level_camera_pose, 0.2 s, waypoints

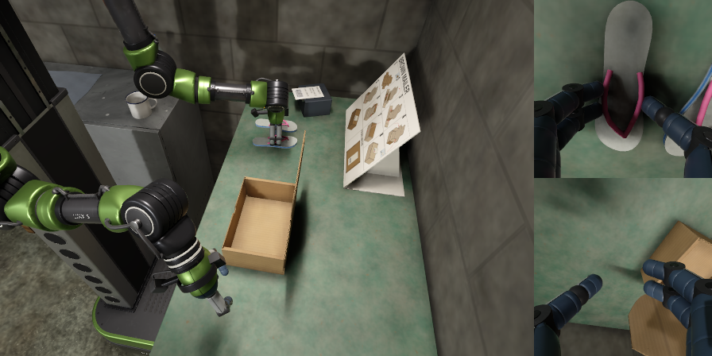R -89 611 260, 24 96 17, -37 -7 93, 40, tips 0 -29 145, 12 27 146, -12 28 146. L 29 777 891, 0 100 0, 3 0 100, 36, tips 0 27 145, 12 -27 147, -12 -26 146. Base. Camera 804, 0 75 66, 100 0 0
R478653315524596517463493593040t500500500i500500500m500500500 L507694473500600500503500600036t500500500i500500500m500500500 B500500500

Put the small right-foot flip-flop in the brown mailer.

L507694473500600500503500600018t500488497i500510497m500509498
